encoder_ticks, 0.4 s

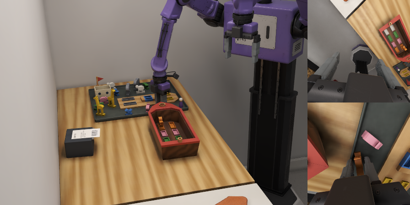R joints 125 4 -15 116 49 -16 -39, 396 -348 859, 0 0 -100, -22 -97 0, 30. L joints 146 0 13 64 23 -99 42, 586 175 1246, 0 0 -100, 0 -100 0, 94. Torso joints 829. Base. Camera 1914 874 1739, -70 -59 -41, -62 78 -4
3471,2093,1878,3364,2604,1865,1605,30,3708,2049,2197,2777,2311,918,2529,94,829,0,0,2048

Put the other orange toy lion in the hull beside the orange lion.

3470,2094,1878,3363,2604,1865,1605,0,3708,2049,2197,2776,2311,917,2530,94,829,0,0,2048
